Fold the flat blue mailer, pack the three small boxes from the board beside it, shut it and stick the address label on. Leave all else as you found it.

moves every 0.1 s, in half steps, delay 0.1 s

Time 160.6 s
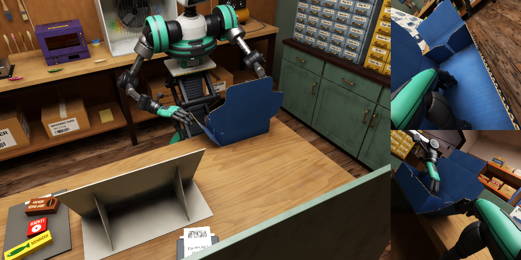C535 R479675515556580477574439470096t515488623i521602625m504607625r488607621l472604602e398663604 L547690521500600498583501556083t515504624i521406626m504406625r487403622l473404607e574647615

R540474478504460507500i500505498
R543478478504462510500i500506498
R546482481504462513500i500507497
R547484482503464514500i501507497
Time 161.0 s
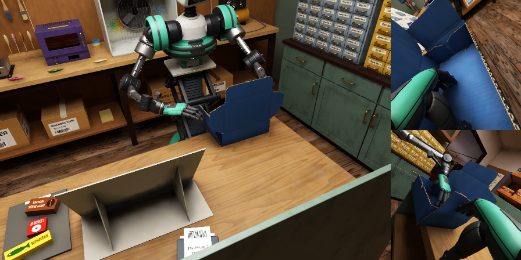C535 R487670512554584494583446491096t515488623i521604625m504607625r488607621l472604602e406658587 L547690521500600498583501556083t515504624i521406626m504406625r487403622l473404607e574647615

R543488481501468513500
R537496475500472506500i501506498
R534500475500474503500
R536502479500472508500
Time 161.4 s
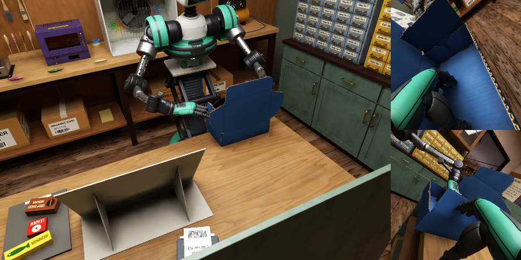C535 R494668509549587506586450510096t515488623i522607624m504607625r488607621l472604602e418652574 L547690521500600498583501556083t515504624i521406626m504406625r487403622l473404607e574647615

R537502484497470514500
R540506487495468518500
R536512491494472523500t500501500i499500500m500499500r500499500
R528518495492482530500i499497501
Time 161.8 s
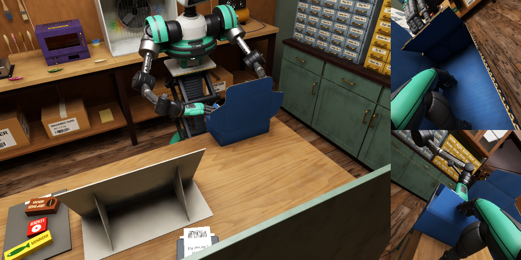C535 R501669507537592513587461530096t515488623i521609623m504604625r488607621l472604602e431643565 L547690521500600498583501556083t515504624i521406626m504406625r487403622l473404607e574647615

R521522499491492528500t500503501i500493502m500498500r500497500l500498501
R516520499493498521500i500495502
R513518499495500515500t500505501i500494501m500495500r500495500l500498501
R510516499496500513500t500508502i500495502m500498501l500497502
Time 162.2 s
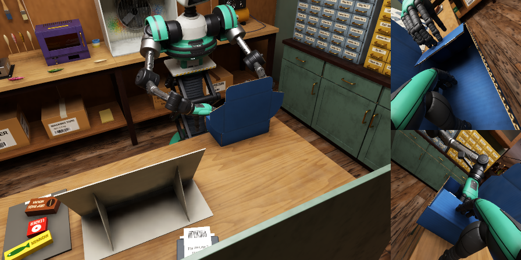C535 R504672508522597509590476535096t515492624i521602625m504604625r488603621l472602603e434641563 L547690521500600498583501556083t515504624i521406626m504406625r487403622l473404607e574647615

R511514500496500513500t500515503i500492502m500496501r500495500l501496503
R511514500496500513500t500528502i500486502m500492501r500496500
R513516499497500511500t500526501i500486502l500497501
R510518499497500511500t501529497i500485500m500492500
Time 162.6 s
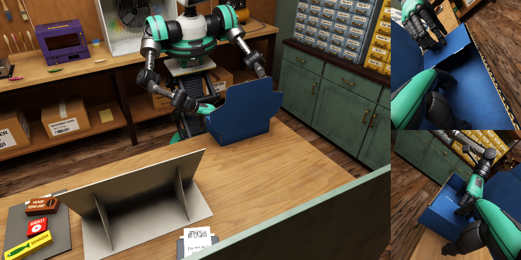C535 R506673508515599506592484536060t515517627i521588629m504597626r488597621l472598606e435641563 L547690521500600498583501556083t515504624i521406626m504406625r487403622l473404607e574647615

R507520499497500511500t501513498i500493499m500496500r500498500l500499501
R506522497497502511500t499484498i500500496m500490499r500488500l500491503
R504522496498502510500i501503496
R506524497498500507500t499479499i500503496m500496500r500495500l500495502
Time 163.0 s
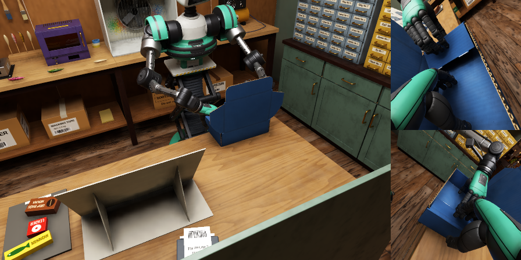C535 R507675509509600504593491536057t515515625i521586625m504588625r488588621l472590608e436641563 L547690521500600498583501556083t515504624i521406626m504406625r487403622l473404607e574647615

R507524496498500507500t500494499i500499497m500496500r500497500l500497501
R507522496498500507500i500497500m500496501
R506516497498500507500t500504500i500495502m500500501r500495500l500495500
R506516497498500507500t500506500i500494502m500499500r500494500l500495500
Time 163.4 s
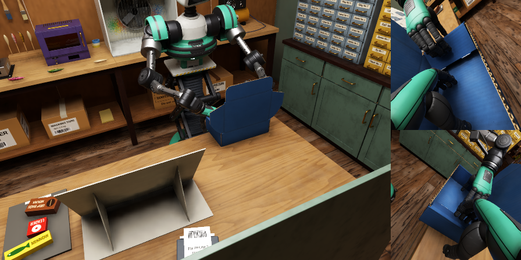C535 R508678509505600502593495536061t515510624i521585624m504587625r488584621l472586609e438641563 L547690521500600498583501556083t515504624i521406626m504406625r487403622l473404607e574647615

R506516497498500507500t500506500
R504516496498500507500t500506500i500494501m500497500r500496500l500496500
R503514497t500505500i500494501m500496500r500499500l500496500
R501514496499500504500t500504500i500494500m500496500l500496500
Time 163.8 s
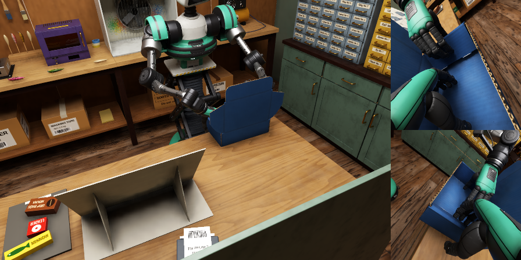C535 R509680510501600501593499536050t515517624i521580625m504584625r488579621l472580609e439641563 L547690521500600498583501556083t515504624i521406626m504406625r487403622l473404607e574647615

R501514496t500504500i500494500m500496500r500499500l500497500
R501514496t500504500i500494500m500496500l500496500
R501516496t500504499i500494500m500496500
R500514494t500504499i500494499m500496499l500496500
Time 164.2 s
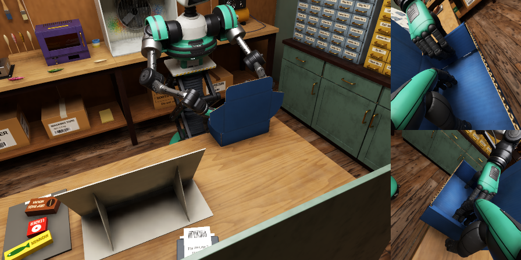C535 R509681510500600500593500536042t515521624i521576625m504579625r488579621l472576609e439641563 L547690521500600498583501556083t515504624i521406626m504406625r487403622l473404607e574647615

R500510492t500504499i500494499l500496500
R500508492m500498500
R500508492t500502500i500495500m500498501
R500508492t500502500l500499500
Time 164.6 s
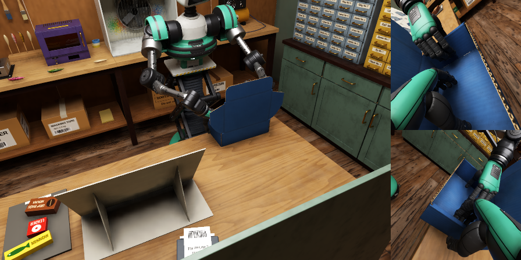C535 R509683510500600500593500537034t515525623i521573625m504576625r488578621l472572609e440641563 L547690521500600498583501556083t515504624i521406626m504406625r487403622l473404607e574647615

R500506492t500502500i500495500m500498500l500498500
R500506492t500504499i499494499m500497499l500498500
R502506490t500505499i499493499m500497499r500499500l500498500
R500506489t500505499i499492499m500497500l500498500
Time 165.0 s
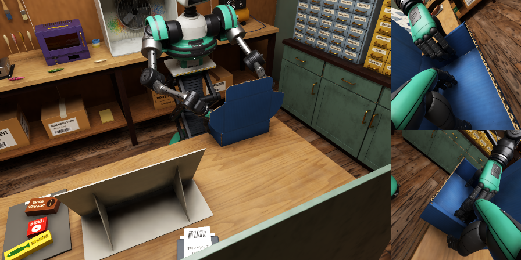C535 R510683509500600500593500536028t515529623i521571625m504573625r488578621l472570609e440641563 L547690521500600498583501556083t515504624i521406626m504406625r487403622l473404607e574647615

Rt500505499i500492499
R499506490t500505499i500491498m500497500r500499500l500498500
R497508489t501506499i499490498m500496499l500498500
Rt501506499i499489498m500496499r500498500l500498500
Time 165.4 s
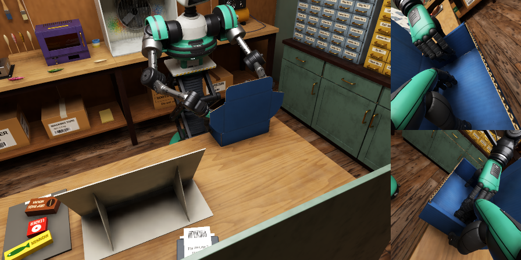C535 R510683509500600500593500537021t516534622i522570625m504571625r488577621l472568609e441641563 L547690521500600498583501556083t515504624i521406626m504405625r487403622l473404607e574647615

Rt501506499i499488498m500496499
Rt500506498r500498500l500499500
Rt500507498i499487497m500496499r500498500
Rt500508497i499486497m500495499r500498500
Rt501509497i499486496r500498500
R496506490t501510496i499485496r500498500
R495502489t501511496r500498500
R492498489t501512496i499484496m500495499r500497500
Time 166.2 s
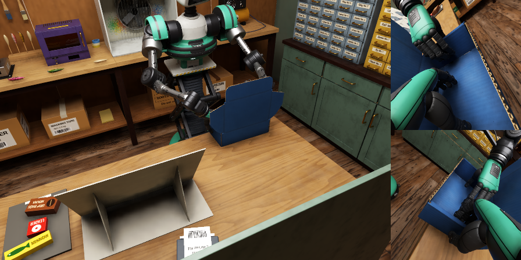C535 R510683509500600500593500537019t516536622i522569626m504570625r488573621l472566609e441640562 L547690521500600498583501556083t515504624i521406626m504405625r487403622l473404607e574647615

R490494487499504501500t501513495m500494498
R492492489t501516494i499481494m500491497r500497500l500499500
R493492490500502500500t502516494i498479494m500490497r500497499l500497500
Rt502517493i498478494m500489497r500496499
